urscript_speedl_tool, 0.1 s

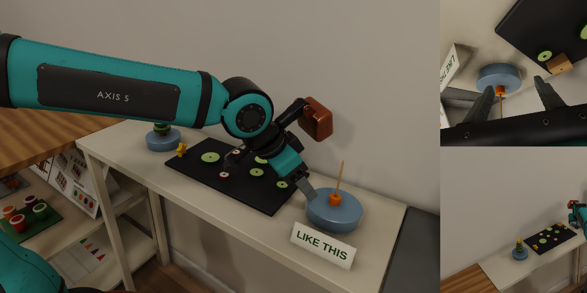R 153 356 474, 55 82 17, -29 0 96, 70. Camera 429, -1 49 87, 100 3 0

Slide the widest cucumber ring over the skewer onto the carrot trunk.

speedl(in_tool([0.068, 0.219, -0.060, -0.28, 0.00, -0.44]), a=5)
rq_move(94)
